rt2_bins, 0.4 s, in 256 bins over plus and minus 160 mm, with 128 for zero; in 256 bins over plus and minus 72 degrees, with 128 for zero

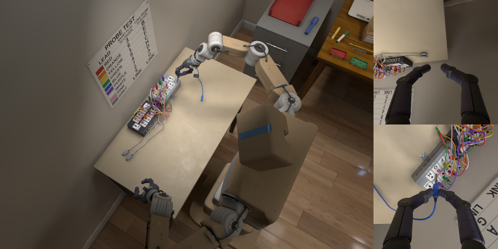R 603 -296 173, 51 27 -82, 54 64 55, 5, tips 0 -11 146, 0 11 146. L 427 319 165, 67 -12 -73, 17 98 -1, 20, tips 0 18 146, 0 -18 147. Base. Camera 83 431 1389, 24 -36 -90, -85 -53 -2

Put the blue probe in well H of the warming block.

0 155 142 135 75 114 169 255 128 128 128 128 128 128 128 128 128 128 128 128 216 128 128 128 128 128 128 128 128 128
